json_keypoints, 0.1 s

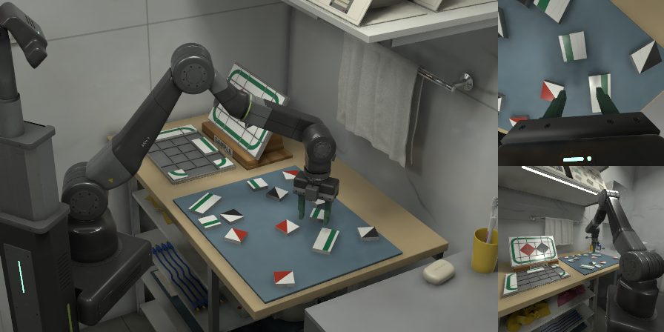R 329 -534 63, 1 1 -100, 4 -100 -1, 58. Base. Camera -1330 -1089 1215, 79 36 -50, 42 -91 2
{"arm": {"points": [327.8, -534.3, 182.8, 327.0, -494.9, 63.0, 330.1, -572.4, 62.6]}, "base": [0.0, 0.0, 0.000]}

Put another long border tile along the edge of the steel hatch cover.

{"arm": {"points": [311.1, -567.4, 175.0, 307.9, -528.8, 55.1, 314.0, -606.1, 55.0]}}
